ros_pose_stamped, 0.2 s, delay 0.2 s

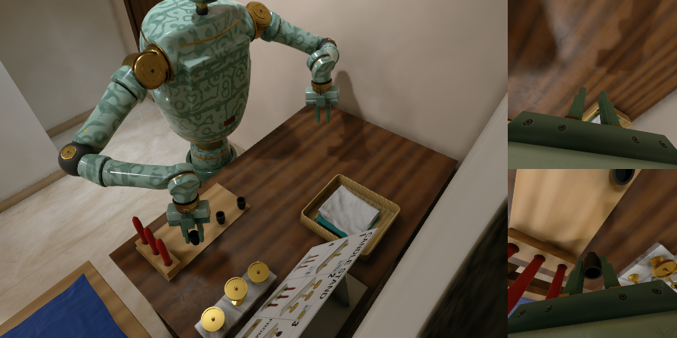R 422 -413 100, 16 -14 -98, 67 74 1, 29. L 437 206 179, 20 1 -98, 87 46 18, 24. Base. Camera 897 -651 897, -48 50 -72, 74 67 -2
right_pose: {position: {x: 0.4218, y: -0.4127, z: 0.0995}, orientation: {x: 0.358, y: 0.928, z: -0.034, w: 0.101}}
right_gripper: {position: 0.0290}
left_pose: {position: {x: 0.4374, y: 0.2056, z: 0.1794}, orientation: {x: 0.517, y: 0.850, z: 0.054, w: 0.082}}
left_gripper: {position: 0.0243}
base: {forward: 0.0000, left: 0.0000, turn_left: 0.000}

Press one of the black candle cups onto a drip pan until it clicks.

right_pose: {position: {x: 0.4888, y: -0.4355, z: 0.1267}, orientation: {x: 0.327, y: 0.939, z: -0.028, w: 0.103}}
right_gripper: {position: 0.0001}
left_pose: {position: {x: 0.4377, y: 0.2056, z: 0.1793}, orientation: {x: 0.517, y: 0.850, z: 0.054, w: 0.082}}
